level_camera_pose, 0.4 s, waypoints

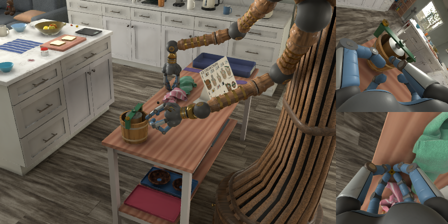R 43 1045 2149, 0 100 0, 71 0 -70, 18, tips 0 -18 179, 18 0 179, 0 19 179, -19 0 179. L -79 927 1546, -92 31 24, -30 -95 8, 15, tips 0 0 179, 34 0 132, 0 -34 132, -34 0 132. Base. Camera 1714, 1 50 87, 100 -2 0
R511761787500600500571500430018t500500500i500500500m500500500r500500500 L480732636408531524470405508015t500500500i500500500m500500500r500500500 B500500500

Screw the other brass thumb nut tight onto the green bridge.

R511762787500600500571500430000t500508496i488500493m500488493r512500493 L480732636408531524470405508012t500497498i500500501
